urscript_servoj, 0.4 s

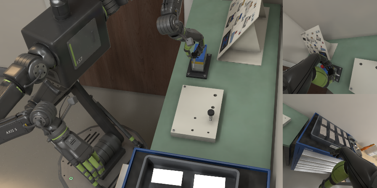R joints 12 83 10 125 76 -82 34, 401 -376 203, 0 0 -100, 100 0 0, 96, tips 15 -12 123, 21 106 124, 4 106 125, -13 107 122, -28 104 102. L joints 121 41 -116 117 84 -104 138, 434 242 181, 0 0 -100, -37 -93 0, 18, tips 15 -32 124, 23 -64 125, 6 -65 124, -10 -42 56, -22 -42 51. Torso joints 419. Base. Camera 1031 -796 1302, -44 51 -74, 82 57 -10
servoj([0.2181, 1.4407, 0.1728, 2.1819, 1.3251, -1.4303, 0.5901]) # right
rq_move(0) # right
set_thumb([0.015, -0.012, 0.123]) # right
set_index([0.021, 0.106, 0.124]) # right
set_middle([0.004, 0.106, 0.125]) # right
set_ring([-0.013, 0.107, 0.122]) # right
set_little([-0.028, 0.104, 0.102]) # right
servoj([2.1143, 0.7135, -2.0190, 2.0501, 1.4695, -1.8067, 2.4019]) # left
rq_move(208) # left
set_thumb([0.015, -0.032, 0.124]) # left
set_index([0.023, -0.064, 0.125]) # left
set_middle([0.006, -0.065, 0.124]) # left
set_ring([-0.010, -0.042, 0.056]) # left
set_little([-0.022, -0.042, 0.051]) # left
set_torso([0.419])
set_base([0.000, 0.000, 0.0000])

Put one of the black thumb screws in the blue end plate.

servoj([0.2170, 1.4399, 0.1715, 2.1809, 1.3232, -1.4291, 0.5893]) # right
servoj([2.1944, 0.8421, -2.1515, 2.0473, 1.5264, -1.8553, 2.5292]) # left
rq_move(248) # left
set_thumb([0.016, -0.049, 0.118]) # left
set_index([0.023, -0.056, 0.123]) # left
set_middle([0.006, -0.057, 0.121]) # left
set_ring([-0.011, -0.042, 0.056]) # left
set_little([-0.021, -0.041, 0.052]) # left
set_base([0.000, 0.000, -0.0001])
